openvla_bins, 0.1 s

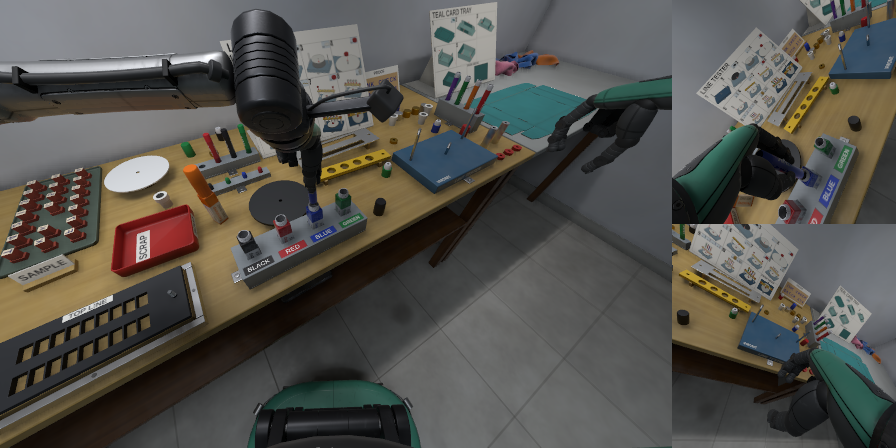R 409 -120 386, -1 63 78, -23 -76 61, 47, tips 15 16 125, 24 77 125, 6 78 125, -9 41 66, -21 39 60. L -43 -74 394, 0 63 78, 4 78 -63, 7, tips 16 -35 124, 24 -57 126, 6 -58 126, -10 -43 55, -22 -41 51. Base. Camera 424, 1 -62 -78

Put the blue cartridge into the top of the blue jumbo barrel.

128 128 128 128 128 128 124 128 128 128 128 128 128 128 128 128 128 128 128 128 128 128 128 129 129 128 128 128 0 128 128 128 128 128 128 128 128 128 128 128 128 128 128 128 128 128 128
